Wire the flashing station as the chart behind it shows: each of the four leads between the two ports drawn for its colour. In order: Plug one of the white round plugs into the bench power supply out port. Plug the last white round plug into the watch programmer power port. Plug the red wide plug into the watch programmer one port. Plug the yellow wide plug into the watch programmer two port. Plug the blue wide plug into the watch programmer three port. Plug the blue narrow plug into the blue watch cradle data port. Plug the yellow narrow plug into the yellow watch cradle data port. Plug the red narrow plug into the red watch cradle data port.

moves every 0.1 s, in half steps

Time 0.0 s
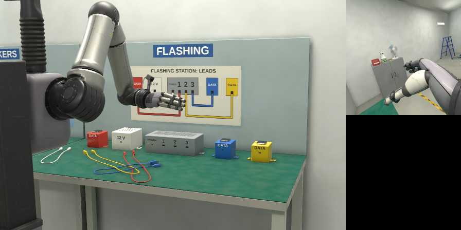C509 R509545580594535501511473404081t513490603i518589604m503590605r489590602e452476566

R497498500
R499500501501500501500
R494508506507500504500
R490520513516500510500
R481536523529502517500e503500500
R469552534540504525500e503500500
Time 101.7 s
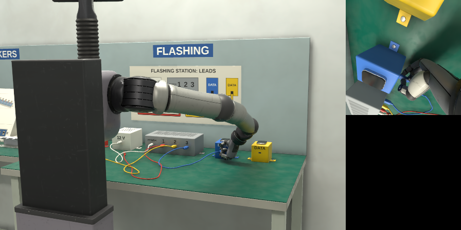C509 R551606673436515575505599484000t510532588i515546593m505536558r492532549e541548583

R490500470513498493500
R484502462
R482500458
R481498459503500500500
R483498463
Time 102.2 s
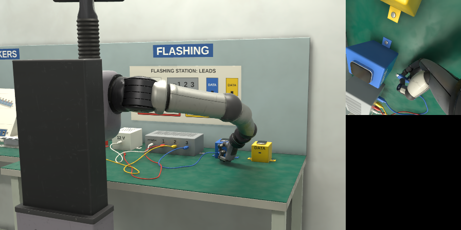C509 R549607667436513575508599490000t512531589i516545592m505536558r492532549e545547572

R485498472
R490498482
hold
hold
hold
hold
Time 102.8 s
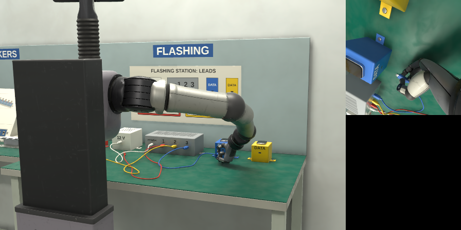C509 R547607663436512576508599490000t512531589i516545592m505536558r492532549e547546568

hold
hold
R500498503494490503500
R502498507489480506500
R502498513485472507500
R502498513485472507500
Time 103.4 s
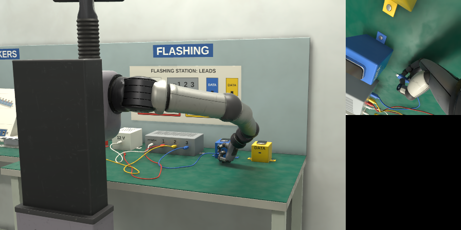C509 R547607664428515568506599485000t512531589i516545592m505536558r492532549e545547573

R499496510489478506500
R499496507
hold
hold
hold
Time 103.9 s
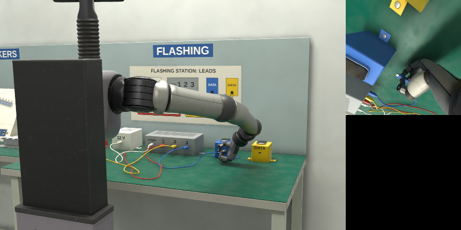C509 R547607665423515561505598482000t512531589i516545592m505536558r492532549e542548582

hold
R497490494497500494500
R496482487494500486500
R498476482490500473500
R498476479485500463500
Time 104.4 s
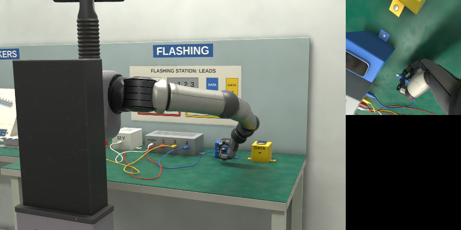C509 R547605663424525561514597478000t512531589i516545592m505536558r492532549e544545578

R500478480484500456500
R501482482482500455500
R503484480482498455500
R505488480481498454500
R505490480481498454500
